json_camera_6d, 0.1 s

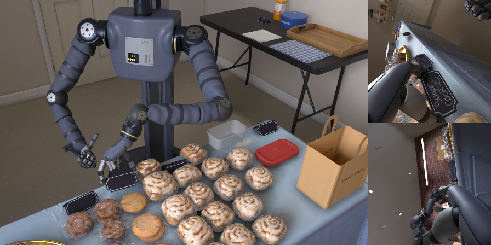R -355 85 1306, 50 -68 -54, -13 55 -82, 92, tips 15 -7 124, 21 100 125, 4 100 125, -12 101 122, -28 100 104. L -217 184 1139, 17 97 17, 93 -22 31, 90, tips 14 10 123, 23 -103 123, 5 -88 125, -10 -43 56, -22 -42 51. Camera 835, 1 -83 -55
{"right": {"position": [-0.355, 0.085, 1.306], "rotation": [-0.855, -0.484, -0.186, -0.132, 0.551, -0.824], "gripper": 0.092, "thumb": [0.015, -0.007, 0.124], "index": [0.021, 0.100, 0.125], "middle": [0.004, 0.100, 0.125], "ring": [-0.012, 0.101, 0.122], "little": [-0.028, 0.100, 0.104]}, "left": {"position": [-0.217, 0.184, 1.139], "rotation": [-0.336, -0.104, 0.936, 0.926, -0.216, 0.309], "gripper": 0.090, "thumb": [0.014, 0.010, 0.123], "index": [0.023, -0.103, 0.123], "middle": [0.005, -0.088, 0.125], "ring": [-0.010, -0.043, 0.056], "little": [-0.022, -0.042, 0.051]}}

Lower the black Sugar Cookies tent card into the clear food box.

{"right": {"position": [-0.355, 0.085, 1.306], "rotation": [-0.855, -0.484, -0.186, -0.132, 0.551, -0.824], "gripper": 0.092, "thumb": [0.015, -0.006, 0.124], "index": [0.021, 0.101, 0.125], "middle": [0.004, 0.100, 0.125], "ring": [-0.012, 0.100, 0.122], "little": [-0.028, 0.101, 0.104]}, "left": {"position": [-0.217, 0.184, 1.139], "rotation": [-0.336, -0.104, 0.936, 0.926, -0.216, 0.309], "gripper": 0.075, "thumb": [0.014, -0.001, 0.125], "index": [0.023, -0.097, 0.124], "middle": [0.004, -0.084, 0.125], "ring": [-0.010, -0.042, 0.056], "little": [-0.021, -0.041, 0.051]}}
